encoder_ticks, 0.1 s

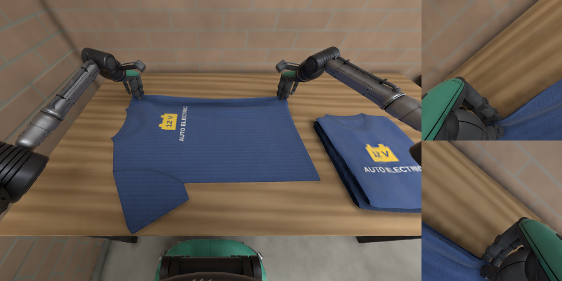R joints 80 43 -69 66 60 -56 25, 705 -300 42, -2 0 -100, 100 -1 -2, 1, tips 15 38 125, 22 54 126, 4 53 126, -13 47 122, -28 49 109. L joints 66 35 -40 65 43 -65 15, 709 300 43, 0 0 -100, -100 0 0, 0, tips 15 -36 125, 21 -51 126, 5 -50 127, -12 -47 122, -28 -49 110. Torso joints 190. Base. Head 0 42. Camera 165 0 447, 60 0 -80, 0 -100 0
2964,2539,1257,2796,2728,1414,2331,1,15,38,125,22,54,126,4,53,126,-13,47,122,-28,49,109,2800,2443,1591,2790,2535,1311,2224,0,15,-36,125,21,-51,126,5,-50,127,-12,-47,122,-28,-49,110,190,0,0,2048,2047,2526

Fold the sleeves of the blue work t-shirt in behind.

2966,2521,1258,2765,2731,1420,2317,0,21,78,102,19,30,114,5,41,119,-12,47,122,-28,49,109,2809,2429,1589,2761,2533,1323,2214,0,21,-79,101,18,-26,113,5,-37,119,-12,-47,122,-28,-50,110,190,0,0,2048,2047,2526
